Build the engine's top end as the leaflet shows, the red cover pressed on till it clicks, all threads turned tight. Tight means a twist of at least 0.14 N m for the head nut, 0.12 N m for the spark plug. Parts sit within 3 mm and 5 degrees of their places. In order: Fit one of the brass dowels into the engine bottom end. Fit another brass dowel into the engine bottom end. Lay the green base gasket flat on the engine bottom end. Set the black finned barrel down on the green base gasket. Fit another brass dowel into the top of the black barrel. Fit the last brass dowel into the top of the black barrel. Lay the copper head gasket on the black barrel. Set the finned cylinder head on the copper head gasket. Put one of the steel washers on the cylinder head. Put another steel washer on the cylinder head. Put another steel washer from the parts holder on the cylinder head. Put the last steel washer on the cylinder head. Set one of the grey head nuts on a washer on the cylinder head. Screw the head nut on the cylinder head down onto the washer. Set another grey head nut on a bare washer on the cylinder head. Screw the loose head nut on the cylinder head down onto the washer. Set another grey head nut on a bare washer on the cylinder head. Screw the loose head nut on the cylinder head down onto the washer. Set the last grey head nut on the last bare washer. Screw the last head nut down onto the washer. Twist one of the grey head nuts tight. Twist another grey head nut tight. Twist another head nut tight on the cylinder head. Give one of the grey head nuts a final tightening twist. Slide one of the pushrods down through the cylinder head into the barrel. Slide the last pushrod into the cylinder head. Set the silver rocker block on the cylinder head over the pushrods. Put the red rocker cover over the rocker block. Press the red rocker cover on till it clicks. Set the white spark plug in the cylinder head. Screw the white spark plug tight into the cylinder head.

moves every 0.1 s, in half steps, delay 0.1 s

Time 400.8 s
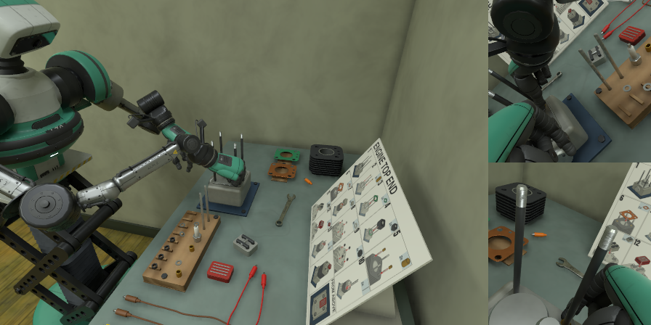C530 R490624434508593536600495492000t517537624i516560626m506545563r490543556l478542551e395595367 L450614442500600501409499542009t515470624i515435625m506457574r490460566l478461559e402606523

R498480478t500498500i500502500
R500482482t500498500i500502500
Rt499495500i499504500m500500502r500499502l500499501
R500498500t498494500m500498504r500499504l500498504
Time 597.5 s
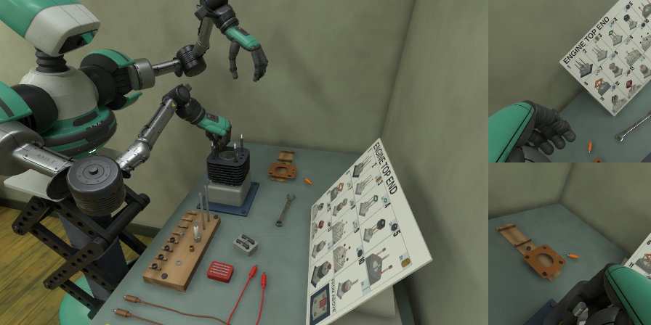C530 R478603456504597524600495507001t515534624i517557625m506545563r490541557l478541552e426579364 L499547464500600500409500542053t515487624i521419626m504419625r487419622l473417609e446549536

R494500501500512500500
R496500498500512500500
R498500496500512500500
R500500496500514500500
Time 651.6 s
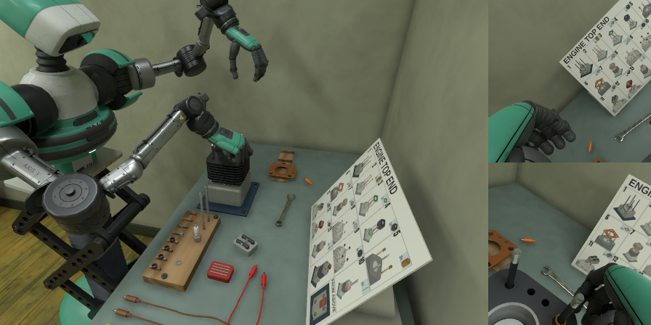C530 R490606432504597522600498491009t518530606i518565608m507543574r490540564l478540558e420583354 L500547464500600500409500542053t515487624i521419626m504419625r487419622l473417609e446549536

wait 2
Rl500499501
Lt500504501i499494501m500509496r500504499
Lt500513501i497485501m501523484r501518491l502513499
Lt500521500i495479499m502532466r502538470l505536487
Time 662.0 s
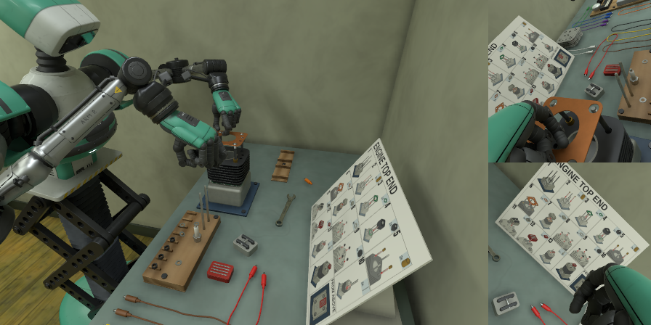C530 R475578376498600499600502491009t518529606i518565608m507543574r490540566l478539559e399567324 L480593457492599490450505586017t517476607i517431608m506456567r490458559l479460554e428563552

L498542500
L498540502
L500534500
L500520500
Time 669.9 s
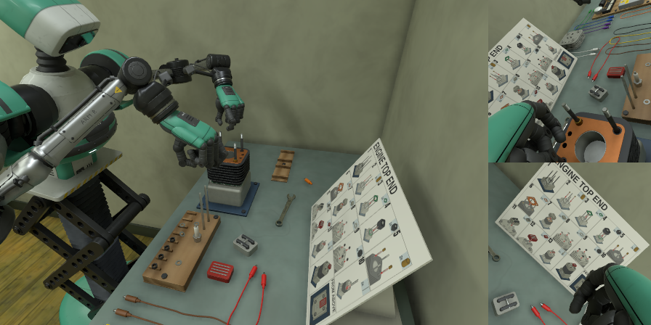C530 R475578376498600499600502491009t518529606i518565608m507543574r490540566l478539559e399567324 L482588459491599488450505586028t516482606i516424608m506456574r490460566l478461560e429563552

Lt501533512i503458503m498454540r497475542l499493530
Lt499544499i505458497m498423530r495435545l494459545
Lt496538488m499426509r498419525l488422525
Lt497522487i503486494m500454493r501438501l490425498
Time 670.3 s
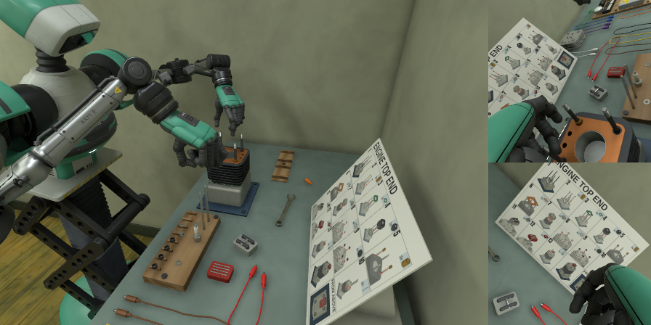C530 R475578376498600499600502491009t518529606i518565608m507543574r490540566l478539559e399567324 L482588459491599488450505586096t517514620i518384613m504416615r487438608l478455590e429563552

Lt499508492r502472492
Lr501486492l502485488
L500496500t501501499l502494494
L500482500l501496495
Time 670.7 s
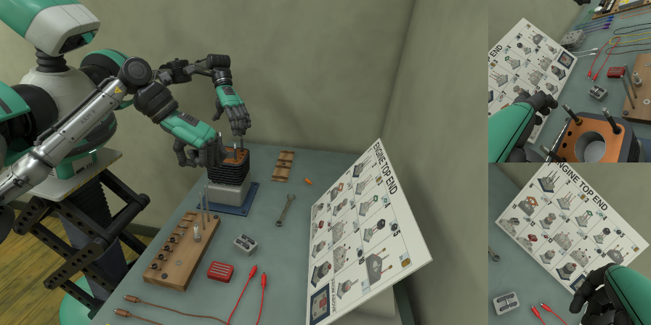C530 R475578376498600499600502491009t518529606i518565608m507543574r490540566l478539559e399567324 L482588459491599488450505586096t515536607i521370607m504370608r488375608l468380589e429563552

L500468500r500498499l500497496
L500464500
L498468500
L498482500
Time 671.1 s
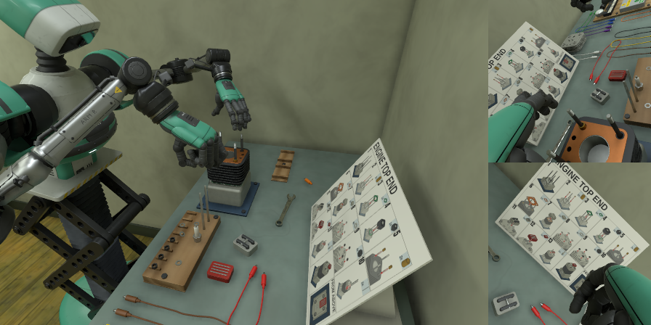C530 R475578376498600499600502491009t518529606i518565608m507543574r490540566l478539559e399567324 L482583459491599488450505586096t515536606i521370607m504370608r488369604l470376585e430563551

hold
hold
hold
B502496498
B505488496
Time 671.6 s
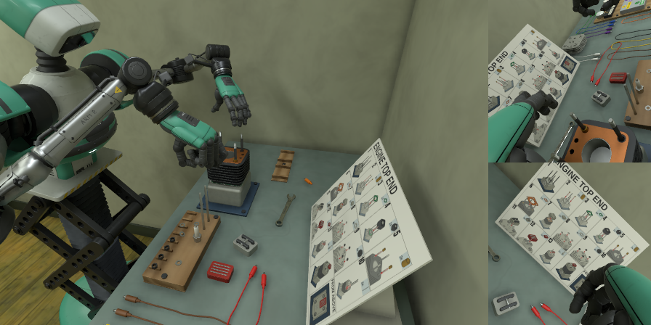C530 R475578376498600498600501490009t518529606i518565608m507543574r490540566l478539559e398567323 L482581458491599488450506587096t515536606i521370607m504370608r488369604l470376585e431562550

B508478493
B511470490
B514462486
L499498494 B517454484
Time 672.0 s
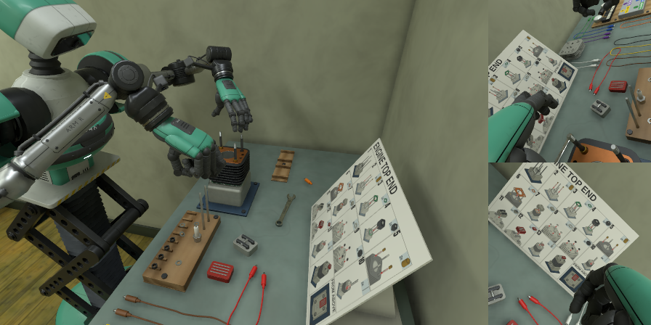C530 R475578363498600498599501488009t518529606i518565608m507543574r490540566l478539559e397567315 L484581446490599488452506588096t515536606i521370607m504370608r488369604l470376585e433562541

B519448482
B521443480
B522438478
B523434477
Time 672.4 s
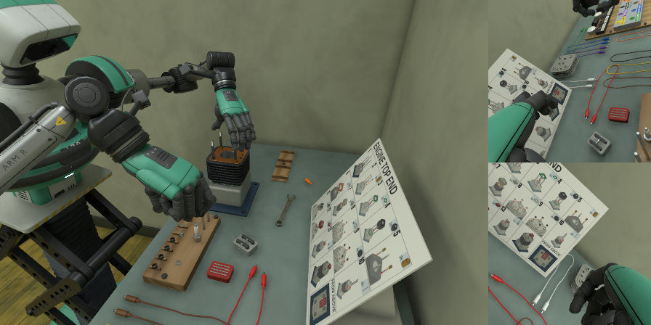C530 R472578333498600499598502483009t518529606i518565608m507543574r490540566l478539559e392567291 L486581415490599489457506590096t515536606i521370607m504370608r488369604l470376585e440562515

B524433476
B525432475
B525432476
B524434477
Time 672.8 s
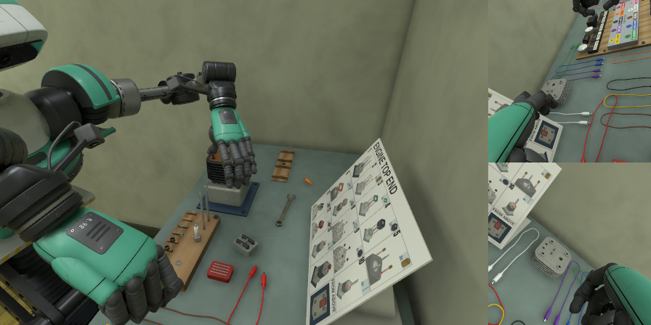C530 R466578296498600499597502476009t518529606i518565608m507543574r490540566l478539559e384567260 L485581376489599490464505593096t515536606i521370607m504370608r488369604l470376585e447562480

B523437478
B521441479
B520446481
B518452483
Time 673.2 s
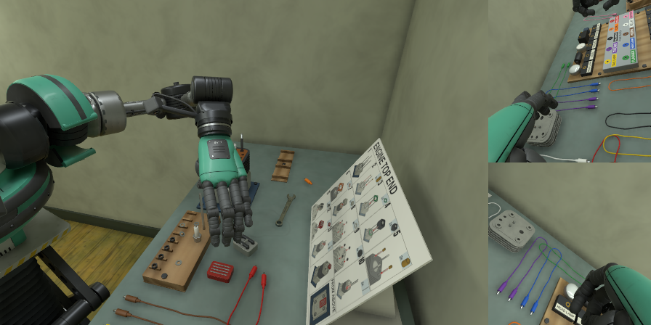C530 R459578261498600499595502470009t518529606i518565608m507543574r490540566l478539559e374567230 L483581341488599491469505595096t515536606i521370607m504370608r488369604l470376585e452562446

B515459485
B512467488
B509475491
B506484494
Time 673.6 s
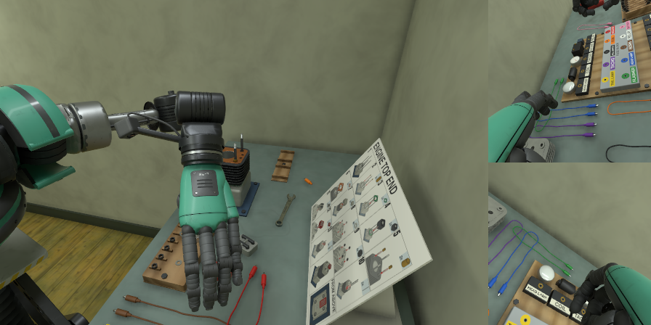C530 R453578240498600500594502466009t518529606i518565608m507543574r490540566l478539559e366567211 L480581319488599492473505596096t515536606i521370607m504370608r488369604l470376585e453562423

B503493497
hold
hold
hold
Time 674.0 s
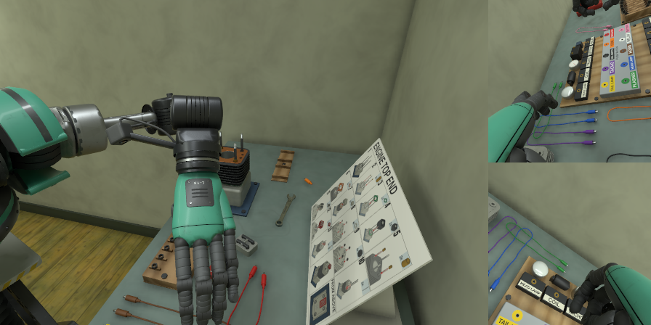C530 R452578237498600499594502465009t518529606i518565608m507543574r490540566l478539559e364567207 L480581315488599491474505596096t515536606i521370607m504370608r488369604l470376585e454562418

hold
hold
L511508493502492500500
L527520487502482498500
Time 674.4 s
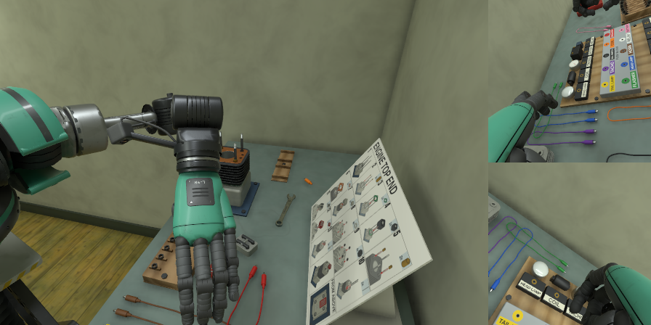C530 R452578237498600499594502465009t518529606i518565608m507543574r490540566l478539559e364567207 L480581315488599491474505596096t515536606i521370607m504370608r488369604l470376585e454562418

L550536476504472498500
L567550466504468498500
L576558459506464497500
L578560457506462495500
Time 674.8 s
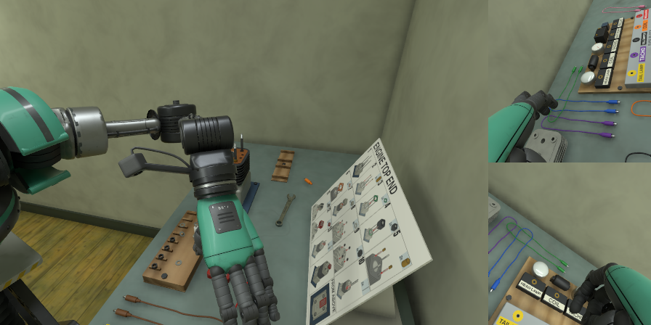C530 R452578237498600499594501465009t518529606i518565608m507543574r490540566l478539559e364567207 L491589310490599492455503589096t515536606i521370607m504370608r488369604l470376585e457565413

L578558459506462495500
L576558459506462495500
L576556459505462493500
L576556459505462493500e521518437
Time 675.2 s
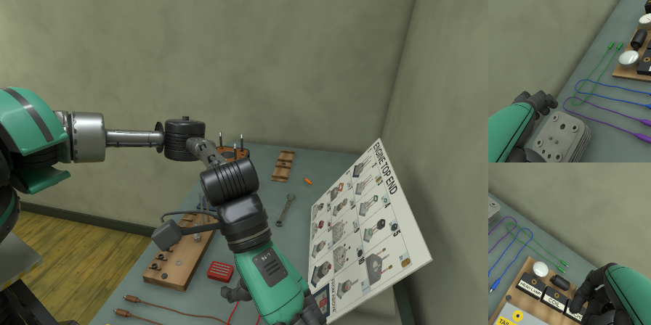C530 R452578237498600499594501465009t518529606i518565608m507543574r490540566l478539559e364567207 L507602301494600494432500574096t515536606i521370607m504370608r488369604l470376585e463571401

L578558459505462493500e519516432
L578558459506462495500e516516424
L578558459504462496500
L578558459504462496500
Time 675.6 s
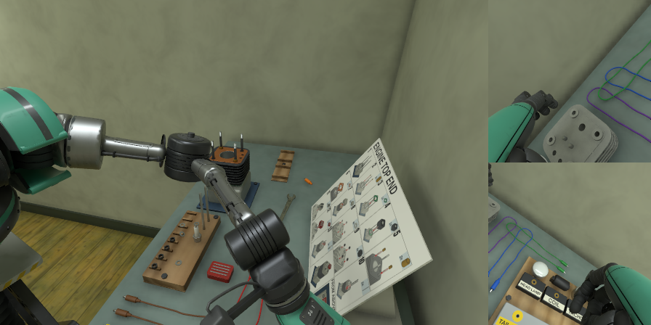C530 R452578237498600499594501465009t518529606i518565608m507543574r490540566l478539559e364567207 L523613293497600497415499553096t515536606i521370607m504370608r488369604l470376585e467575386

L570552464505466493500
L557542470505472493500
L538528480504478496500
L523514489502484496500
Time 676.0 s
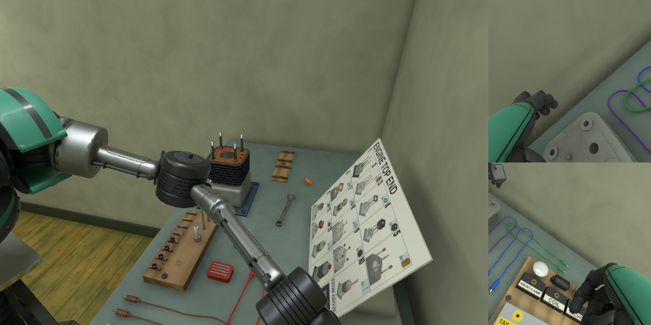C530 R452578237498600499594502465009t518529606i518565608m507543574r490540566l478539559e364567207 L537624286500600500405500533096t515536606i521370607m504370608r488369604l470376585e467577368

L510506497
L504502500
L500500500500500500500
hold
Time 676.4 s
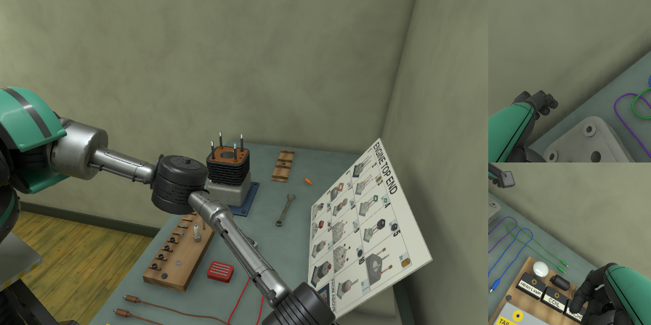C530 R452578237498600499594501465009t518529606i518565608m507543574r490540566l478539559e364567207 L539625285501600501404501528096t515536606i521370607m504370608r488369604l470376585e467578363

L500502498
L502518498500498500500
L504536500
L504548502498498500500
L504548502498498500500
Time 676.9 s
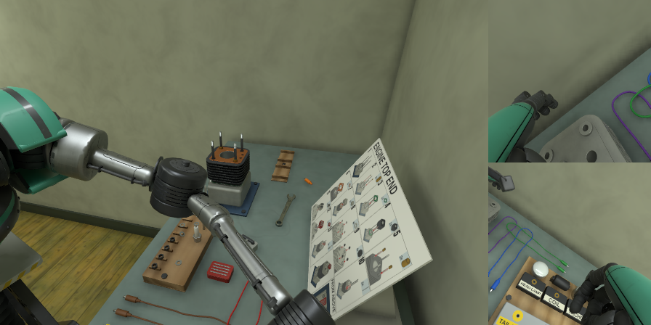C530 R452578237498600499594502465009t518529606i518565608m507543574r490540566l478539559e364567207 L539629285501600501404501527096t515536606i521370607m504370608r488369604l470376585e466579361

L500544500
L500534498
L500520500
hold
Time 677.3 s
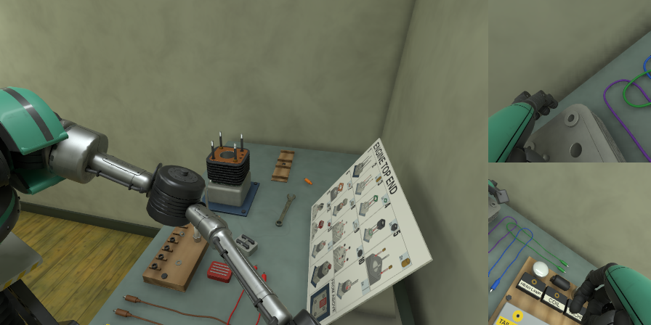C530 R452578237498600499594502465009t518529606i518565608m507543574r490540566l478539559e364567207 L540638284501600500403501526096t515536606i521370607m504370608r488369604l470376585e465582360

hold
hold
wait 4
L500498502t500495505i500505505m500505505r500505505l502505506
hold
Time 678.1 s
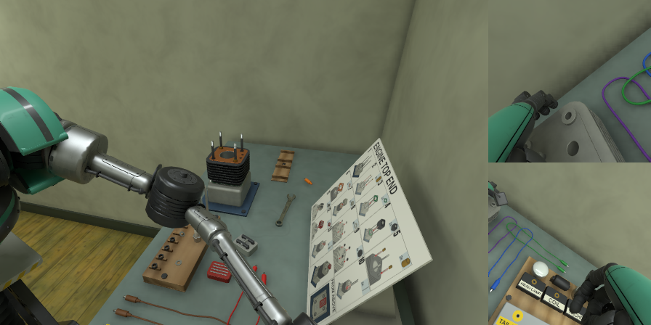C530 R452578237498600499594502465009t518529606i518565608m507543574r490540566l478539559e364567207 L540639285501600500403501526096t515536607i521371608m504371609r488370605l470377586e465582360

Li500506505r500505504l502505505
Lt500497503i500507505m500505504r500506504l501505505
Li500507505m500505504r500505504l501504504
Lt500497502i500506504m500505504r500504504l500504503
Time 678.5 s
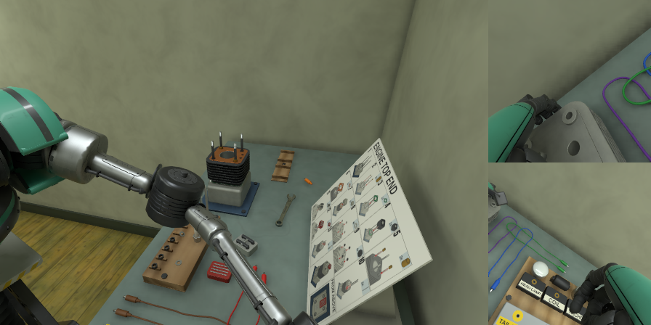C530 R452578237498600499594502465009t518529606i518565608m507543574r490540566l478539559e364567207 L540639285501600500403501526096t515531612i521378614m504377614r488377610l472383592e465582360

Lt500497502i500501500m500505504r500504503l500505504
L498500500t500496502m500505504r500505504l500505504
Lm500506503r500506504l500504504
Lt500496502i500499499m500506503r500505503l500505504
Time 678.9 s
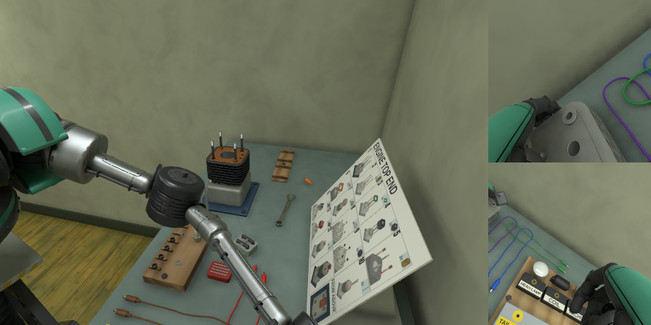C530 R452578237498600499594502465009t518529606i518565608m507543574r490540566l478539559e364567207 L540639285501600500403501526096t515527615i521380615m504382619r488382615l472389597e465582360

Lt500496503m500501500r500501500
Lt500496503l500506504
Lt500496502i500498499l500507504
Lt500496502
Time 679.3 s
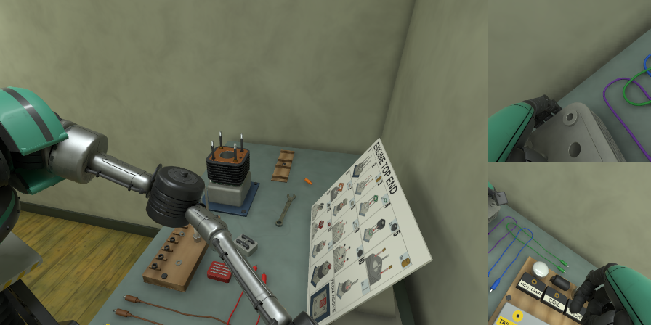C530 R452578237498600499594502465009t518529606i518565608m507543574r490540566l478539559e364567207 L540638285501600500403501526096t515522618i521379614m504383620r488383616l472393601e465582360

Lt500496502l500505503
Ll500506503
Lt500482505i500509504m500506501r500502501l499492494
Lt501459506i499520508m500513503r500505502
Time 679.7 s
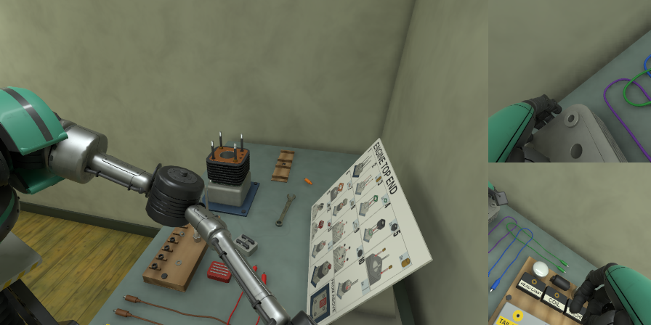C530 R452578237498600499594501465009t518529606i518565608m507543574r490540566l478539559e364567207 L540638285502600500403502526096t515520619i521378613m504384620r488383616l472398603e465582360

Lt502440501i499528508m500517503r500508503
Lm500519503r500508503
Li500525506m500520503r500509503
hold
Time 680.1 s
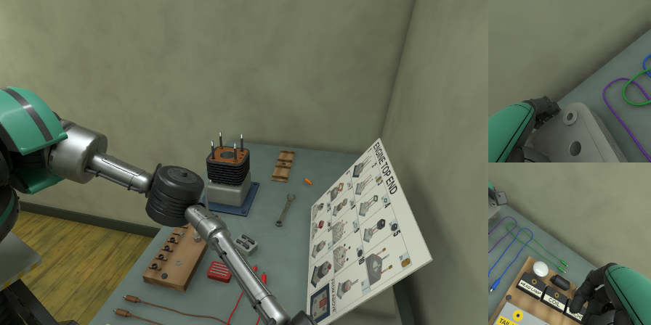C530 R452578237498600499594501465009t518529606i518565608m507543574r490540566l478539559e364567207 L540638285501600500403501526096t516513621i520384616m504385619r487384616l472392600e465582360

Lt501446499i500525507
Lt500446499m501521503
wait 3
L500494500
L500480500e505488508
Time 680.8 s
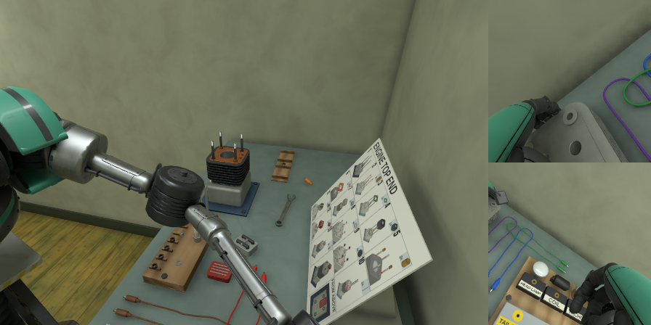C530 R452578237498600499594501465009t518529606i518565608m507543574r490540566l478539559e364567207 L540638285501600500403501526096t517513622i520383616m504384619r487384616l472392600e465582360

L500466500t498447498r501509503e507482509
L500452500
L498446498
L498446498
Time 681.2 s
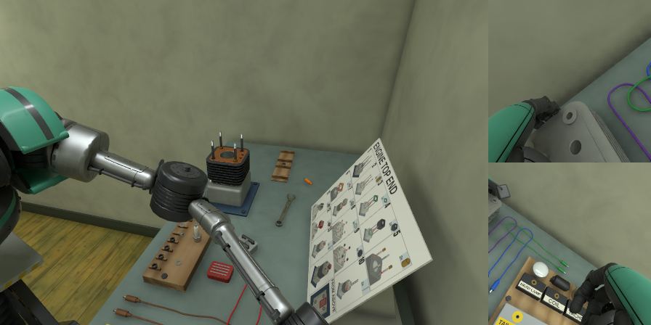C530 R452578237498600499594502465009t518529606i518565608m507543574r490540566l478539559e364567207 L540633285500600500403500526096t517512622i520383616m504384619r487384616l472392599e466580361

L498460498t496448498m501523503r501510503
hold
hold
hold
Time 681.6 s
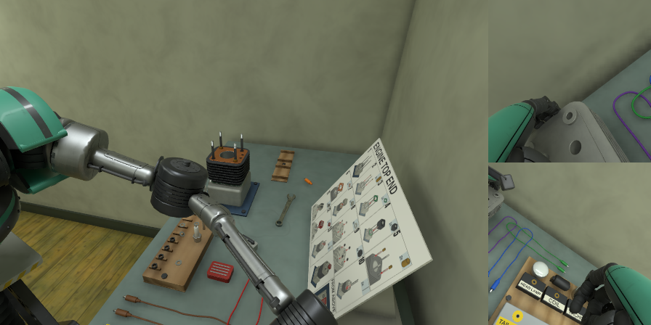C530 R452578237498600499594502465009t518529606i518565608m507543574r490540566l478539559e364567207 L540628285500600500403500526096t517512622i520383616m504384619r487384616l472392599e466578362

Lt495448498i501527507m501523504
hold
hold
L496490500
hold
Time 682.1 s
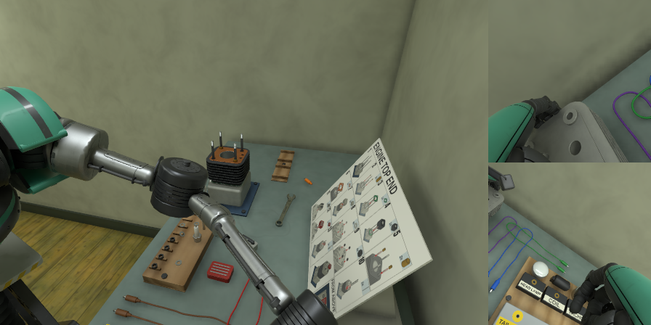C530 R452578237498600499594502465009t518529606i518565608m507543574r490540566l478539559e364567207 L540628285500600500403500526096t515512622i521383616m504383620r488383615l472391599e466578362

hold
Lt497449498m500524503r501512504
hold
L496488500502504498500
L490484503502514498500
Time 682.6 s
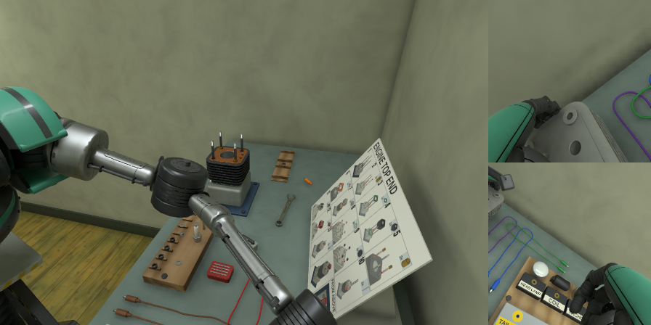C530 R452578237498600499594502465009t518529606i518565608m507543574r490540566l478539559e364567207 L540628285500600500403500526096t515512622i521383616m504383620r488383615l472391599e466578362

L482478504500522500500
L475470507500526500500t497450499
L469464509500526500500
L463460512500528500500
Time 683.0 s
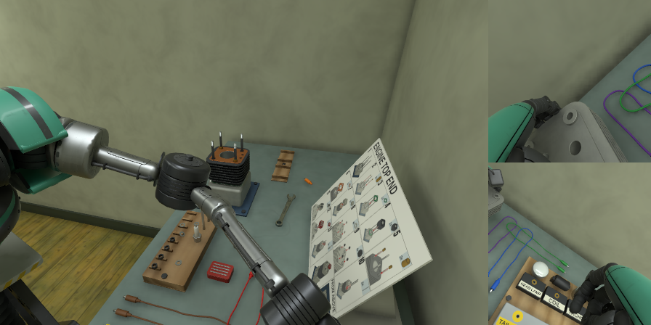C530 R452578237498600499594502465009t518529606i518565608m507543574r490540566l478539559e364567207 L536625286501600500409501541096t515512622i521383616m504383620r488383615l472391599e467578367

L461458512500528500500
L459456513502528500500
L459456513502528500500
L459456513500528500500
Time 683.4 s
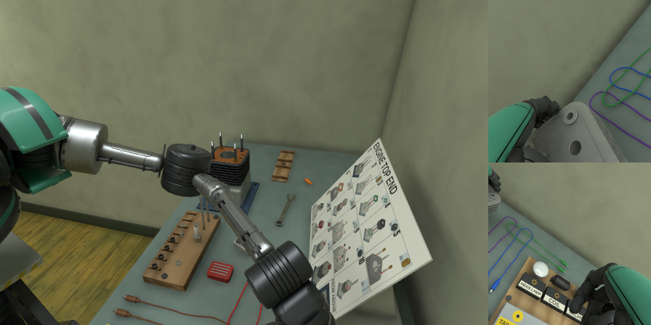C530 R452578237498600499594502465009t518529606i518565608m507543574r490540566l478539559e364567207 L527617288501600500420500560096t515512622i521383616m504383620r488383616l472391599e467577378

L461458512500528500500e500486536
L461460512500526500500t498451499m500525504r500513504e500484532
L465460510500526500500e499486528
L465460510500528500500e497488525
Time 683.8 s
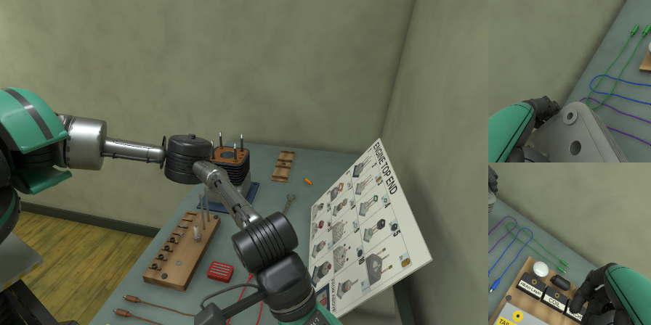C530 R452578237498600499594502465009t518529606i518565608m507543574r490540566l478539559e364567207 L521611291501600500432501573096t515512622i521383616m504383620r488383616l472391599e467575384

L467464510500528500500e496490523
L469462509500528498500e498488520
L469466509500528500500e498490518
L471466509500528500500e498492514
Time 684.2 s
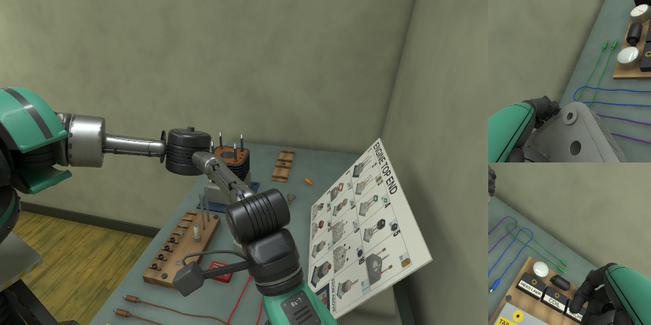C530 R452579237498600499594502465009t518529606i518565608m507543574r490540566l478539559e364567207 L514605292501600500448501586096t515512622i521383616m504383620r488383616l472390599e467573389

L471464507500528500500e497490512
L471466509500526498500e499492510
L471466509500526498500e499492510
L471466509502528500500t498452499i500527507r501514505l500499499e499492508
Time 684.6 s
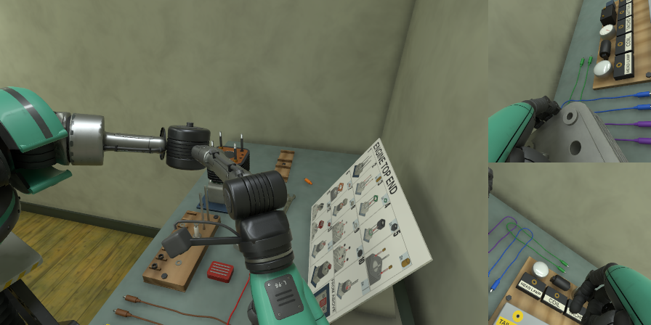C530 R452578237498600499594502465009t518529606i518565608m507543574r490540566l478539559e364567207 L508599294502600499466501594096t515512622i521383616m504383620r488383616l472390599e466571391

L469464509500528500500e501490506
L467464510500528500500e499490508
L465462512500526500500e499490508
L463456512500526500500r501515505e499490508
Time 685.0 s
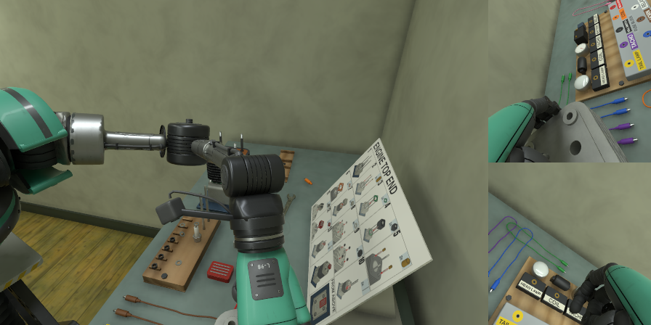C530 R452578237498600499594502465009t518529606i518565608m507543574r490540566l478539559e364567207 L502594296501600500486501599096t516512622i521383616m504384620r488384616l473392600e466570393

L459458513500528500500e499490508
L457456513500528500500
L453450513500528498500
L451448515500528498500
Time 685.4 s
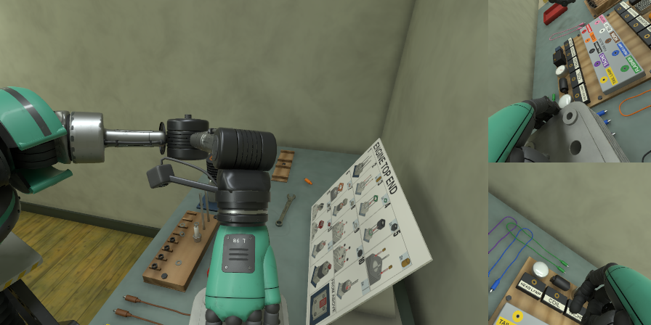C530 R452578237498600499594502465009t518529606i518565608m507543574r490540566l478539559e364567207 L494586299501600499506501600096t517512622i521383616m504384620r488384616l473392600e466568395

L447446516500528500500
L446446518500526500500
L446444518500526500500
L448446518500526500500
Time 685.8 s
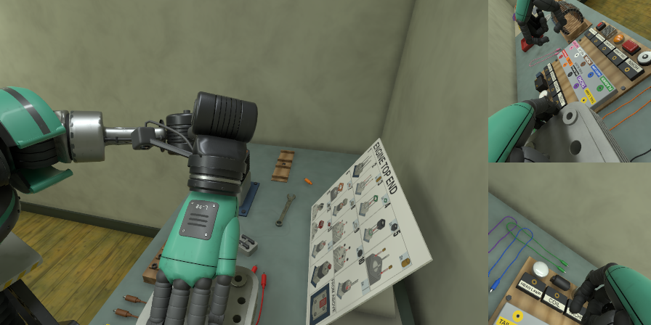C530 R452578237498600499594502465009t518529606i518565608m507543574r490540566l478539559e364567207 L483577302502600499526501596096t517512622i521383616m504384620r488384617l473392599e466566395

L449450516500528500500
L455454513500528500500t495452499m501525503r501516505
L467464510500524500500
L481476506500518500500
